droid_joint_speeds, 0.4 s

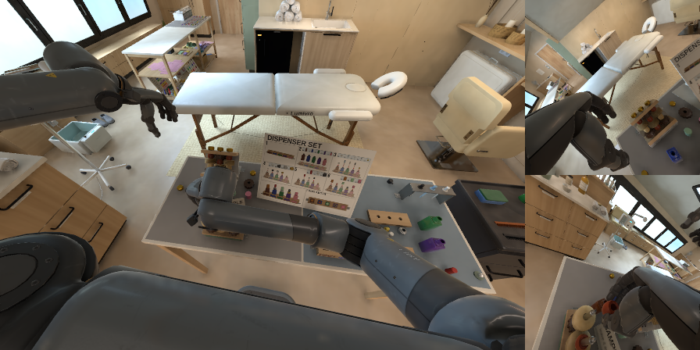R joints 44 4 -73 104 24 -73 34, 358 248 1062, 0 0 -100, 46 89 0, 22, tips 17 28 123, 25 66 124, 6 67 124, -14 61 121. L joints 67 116 -71 128 87 -44 32, 519 392 1243, -1 0 -100, -100 8 1, 63, tips 17 -7 124, 27 -86 125, 6 -87 125, -16 -86 121. Torso joints 832. Base. Camera 123 13 1579, 60 10 -79, 17 -99 0

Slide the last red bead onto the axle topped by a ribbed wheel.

[-0.03, -0.01, -0.05, -0.02, -0.05, 0.02, 0.03, 0.93, 0.000, 0.000, 0.000, 0.000, 0.000, 0.000, 0.000, 0.000, 0.000, 0.000, 0.000, 0.000, 0.00, 0.00, 0.00, 0.00, 0.00, 0.00, 0.00, 0.34, 0.000, 0.000, 0.000, 0.000, 0.000, 0.000, 0.000, 0.000, 0.000, 0.000, 0.000, 0.000, 0.000, 0.000, 0.000, 0.000]
